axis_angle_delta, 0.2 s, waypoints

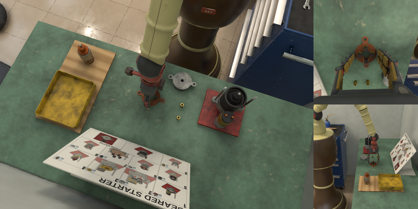R 588 -153 871, 0 0 -100, -100 9 0, 80. Base. Camera 871 -75 1741, -27 -5 -96, -23 97 1

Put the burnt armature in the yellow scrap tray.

position: 0.0 0.0 4.4; rotation: -0.09 -1.00 -0.02 0.1
base: 0.0 0.0 0.0
